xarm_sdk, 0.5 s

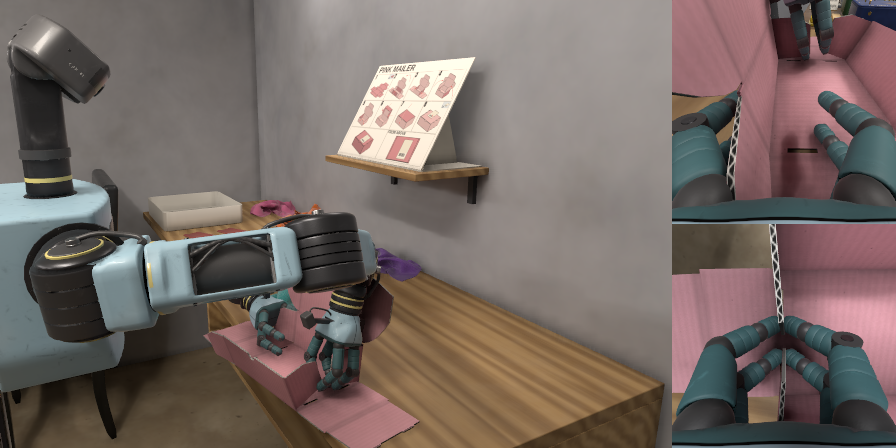R 444 -98 25, -33 -7 -94, -18 98 -1, 0, tips 18 -8 128, 19 5 128, -19 6 128, -19 -8 128. L 468 93 29, 18 -95 -25, -98 -19 0, 62, tips 18 39 131, 19 -39 131, -19 -39 131, -19 40 131. Base. Camera 42 -861 528, 47 85 -24, 87 -49 0
right.set_servo_cartesian([444.4, -97.6, 25.3, -179.5, -19.4, -169.8])
right.set_gripper_position(0)
right.move_thumb(18.3, -8.2, 128.4)
right.move_index(18.6, 5.5, 127.9)
right.move_middle(-18.6, 6.3, 127.9)
right.move_ring(-18.6, -7.5, 128.4)
left.set_servo_cartesian([467.8, 92.5, 28.9, -179.7, -75.4, -79.4])
left.set_gripper_position(471)
left.move_thumb(18.4, 38.7, 131.3)
left.move_index(18.6, -39.4, 131.5)
left.move_middle(-18.6, -39.1, 130.9)
left.move_ring(-18.6, 39.6, 131.2)
base.move(0.0, 0.0, 0.0)

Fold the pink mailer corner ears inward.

right.set_servo_cartesian([442.8, -82.6, 8.1, -179.7, 0.1, -169.9])
right.move_thumb(18.4, 2.4, 123.7)
right.move_index(18.6, -10.3, 119.1)
right.move_middle(-18.6, -9.6, 119.2)
right.move_ring(-18.6, 9.3, 119.3)
left.set_servo_cartesian([465.6, 91.7, 14.6, -171.4, -74.5, -87.6])
left.set_gripper_position(465)
left.move_thumb(18.4, 38.9, 131.3)
left.move_index(18.6, -39.1, 131.4)
left.move_middle(-18.6, -39.4, 131.0)
left.move_ring(-18.6, 47.6, 131.2)
base.move(0.0, -0.1, 0.0)
